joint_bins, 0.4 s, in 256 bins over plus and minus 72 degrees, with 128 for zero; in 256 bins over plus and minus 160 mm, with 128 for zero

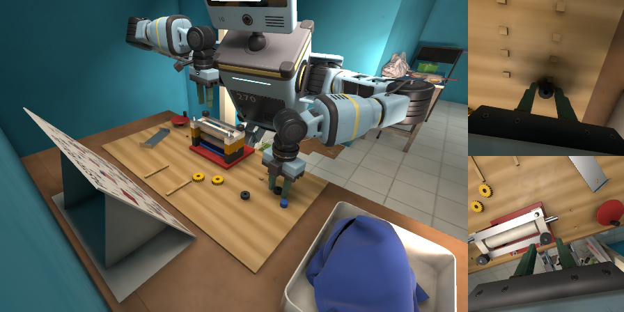R joints 151 30 -90 121 -64 89 108, 382 -83 182, -1 0 -100, -30 -95 0, 39. L joints 135 53 -106 109 -87 81 38, 507 269 25, 0 0 -100, 29 96 0, 36. Torso joints 266. Base. Camera 1002 401 470, -72 -42 -55, -51 86 2

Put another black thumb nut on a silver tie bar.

128 129 128 128 128 128 127 90 128 128 128 128 128 128 128 25 128 128 128 128
